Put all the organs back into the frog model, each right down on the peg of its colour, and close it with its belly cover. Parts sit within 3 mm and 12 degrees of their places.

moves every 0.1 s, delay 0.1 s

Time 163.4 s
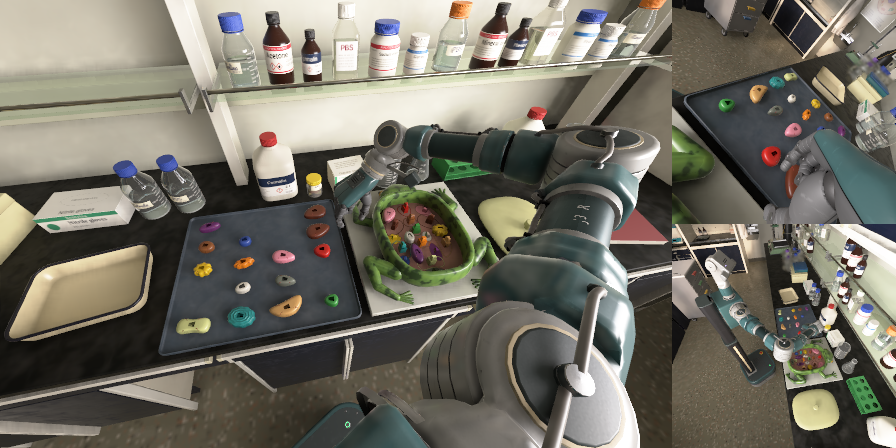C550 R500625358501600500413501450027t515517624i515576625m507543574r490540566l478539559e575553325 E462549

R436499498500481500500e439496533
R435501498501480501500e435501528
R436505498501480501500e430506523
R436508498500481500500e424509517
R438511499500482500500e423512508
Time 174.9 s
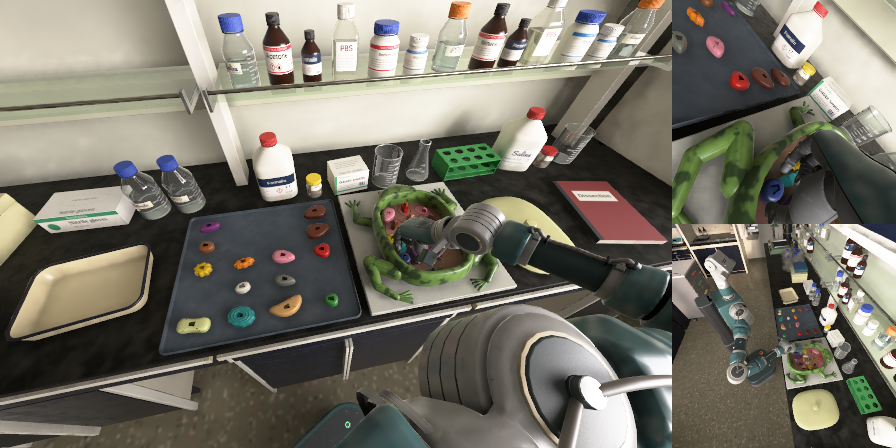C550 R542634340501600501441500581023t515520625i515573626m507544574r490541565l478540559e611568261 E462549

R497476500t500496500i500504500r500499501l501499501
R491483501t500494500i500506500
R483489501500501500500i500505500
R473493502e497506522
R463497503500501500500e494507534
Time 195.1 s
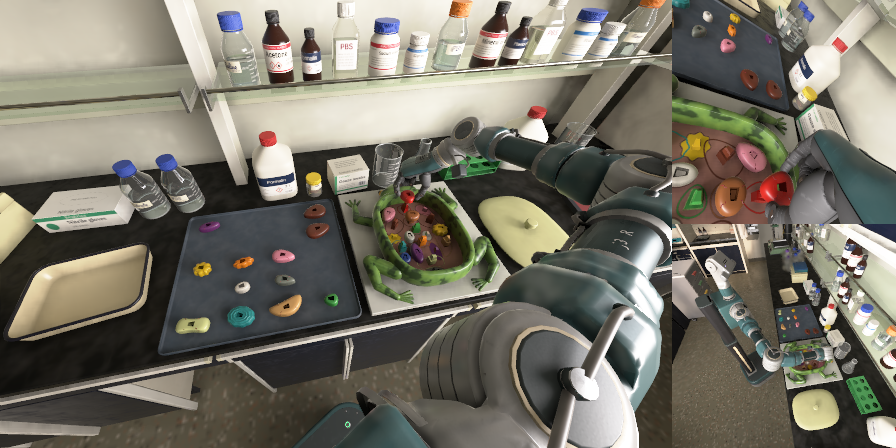C550 R549629386501600500405501530023t515520624i515573625m506544565r490541558l478541553e595557306 E462549

R500502498
hold
R499499499
hold
hold
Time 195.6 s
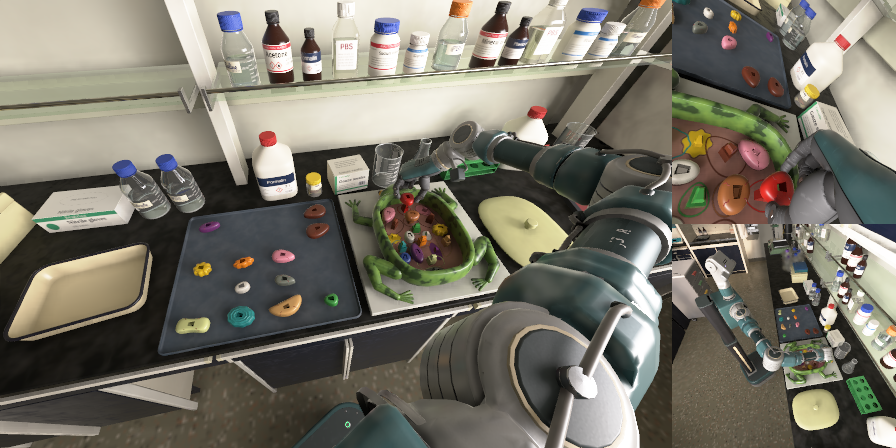C550 R549631386501600500405501530023t515520624i515573625m506544565r490541558l478541553e595557306 E462549

R500501498
R500503498
R500504498
R500504498
R500504498
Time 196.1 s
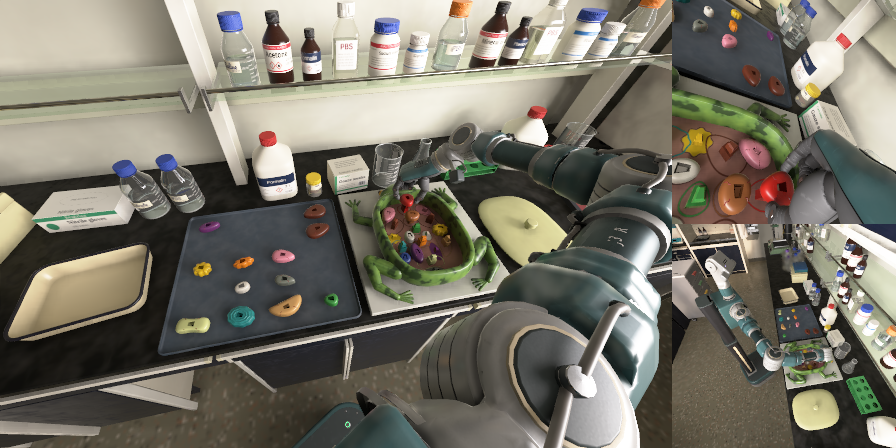C550 R550632386501600500405501530023t515520624i515573625m506544565r490541558l478541553e594557307 E462549

R499504498
R499504498
R500504499
R500504499
R499503499
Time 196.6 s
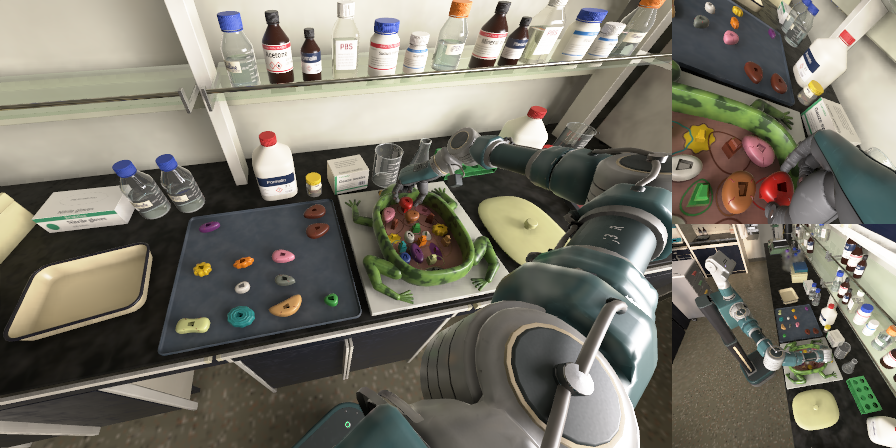C550 R550635386501600500405501530023t515520624i515572625m506544565r490541558l478541553e594556308 E462549

hold
R500500499
hold
hold
Rt500505499i501495499r500501500
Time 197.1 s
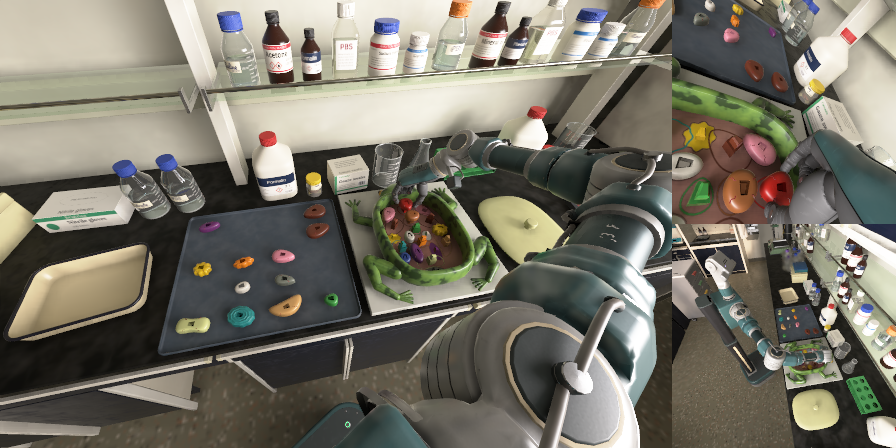C550 R550636386501600500405501530023t516520624i515572625m506544565r490541558l478541553e594556308 E462549

Rt500502500i500498500
Rt500499500i500501500r500499500
R499499498t500499500r500499500
Rt500498500i500502500
Rt500498500i500503500
Rt500496500i500504500
R500499498t500497500m500500501r500500501l500500501
Ri500502500m500499505r500500504l500499503
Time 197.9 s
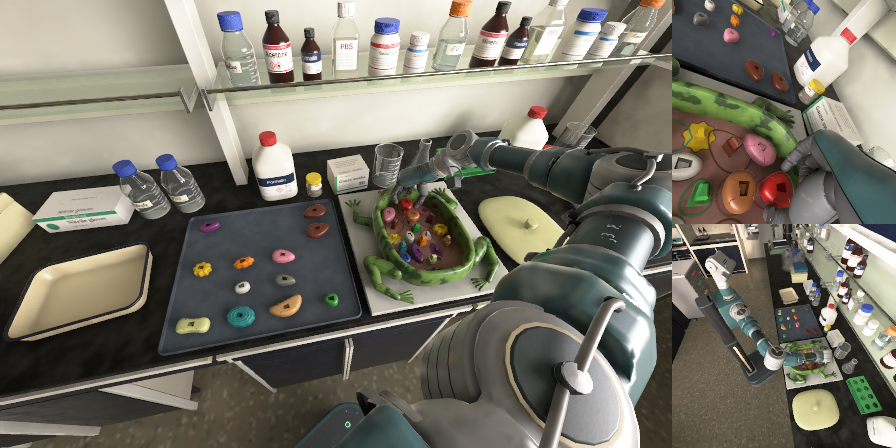C550 R549636386501600500405501530030t516516624i515577625m506544565r490541558l478541553e594556308 E462549

Rm500500506l500499504
Rt499500500i500501500m500500506r500499503l500500503
R500495498m500500504r500499503l500500502
R501490498m500500503r500499503
R500483498l501500501
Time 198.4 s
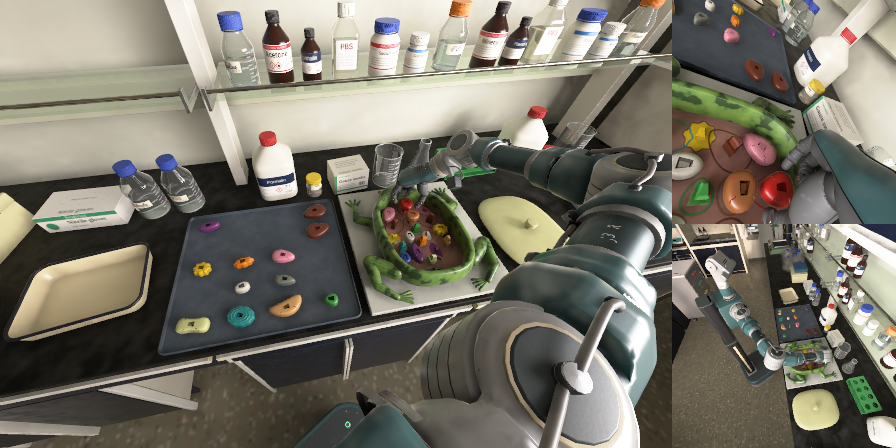C550 R550635385502600500405501530031t515515624i515578625m506544573r490540563l478540557e594556307 E462549

R500478498m500500501r500500502l501500501
R499477498e503504493
R499480498t500498500i500503500r500501501l500499501
R495487496t500493500i500508500
R489494491500499500500
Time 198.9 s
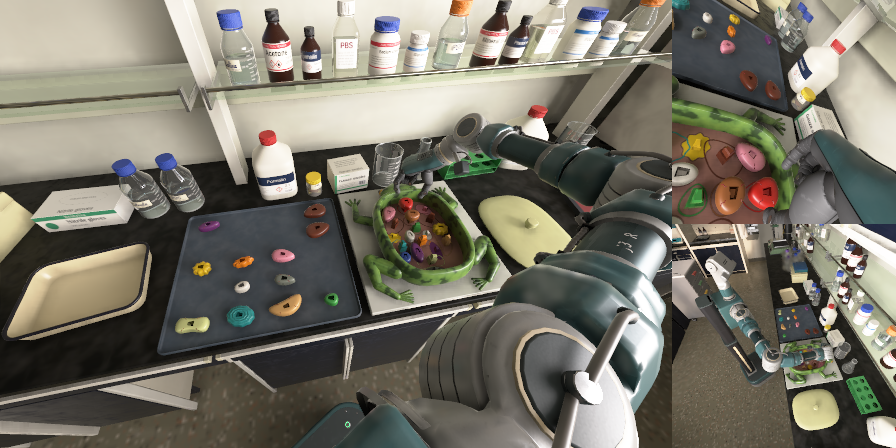C550 R550624385501600501405501531033t515514624i515580625m506544574r490540566l478540559e596557304 E462549

R481498485l501499501
R473499480500498500500
R464499474500497500500
R457500469500496500500
R451499466500496501500
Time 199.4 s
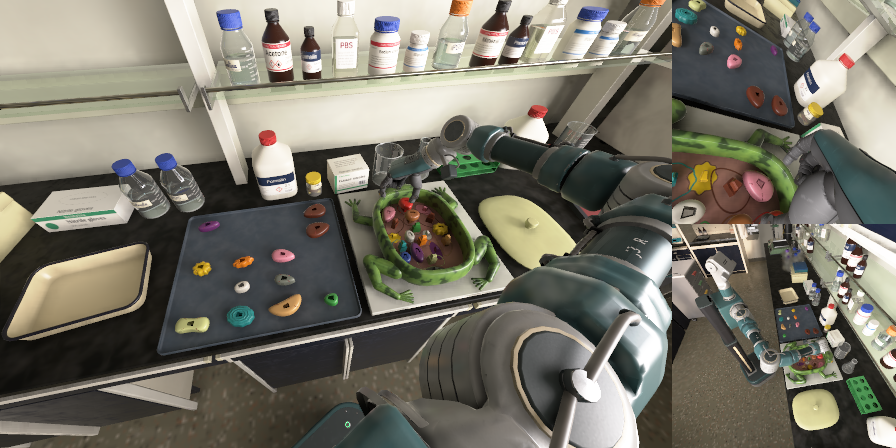C550 R535624376502600500404502527042t515508624i515586625m506544574r490540566l479539560e598557302 E462549

R448499463500496501500
R446499462500495500500
R446499462500495500500
R446499462500496501500
R446500461500496501500
